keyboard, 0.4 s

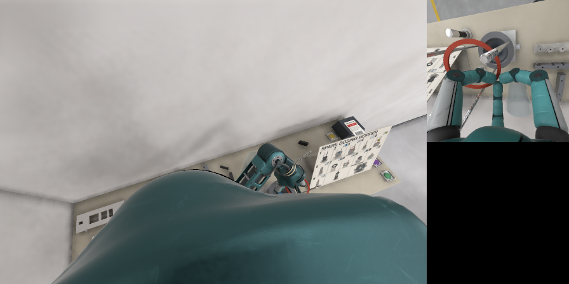R 294 675 163, 22 97 -7, -93 23 29, 7, tips 0 -12 136, 10 6 136, -10 6 136. Base. Head -20 62. Camera 1700, 0 88 47, 100 0 0

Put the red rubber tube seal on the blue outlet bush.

> f71 x7
